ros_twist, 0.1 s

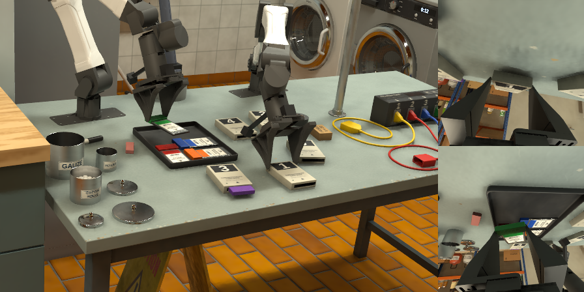R 268 -223 65, 48 2 -88, -11 99 -4, 53. L 557 -49 23, 67 -13 -74, 16 99 -3, 75. Camera 1700 -1182 714, -71 59 -38, 60 80 10

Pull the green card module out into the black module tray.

right_twist: {linear: {x: -0.068, y: -0.011, z: -0.023}, angular: {x: 0.10, y: -0.07, z: -0.67}}
right_gripper: {position: 0.043}
left_twist: {linear: {x: 0.013, y: -0.010, z: 0.009}, angular: {x: -0.05, y: -0.06, z: 0.00}}
left_gripper: {position: 0.075}
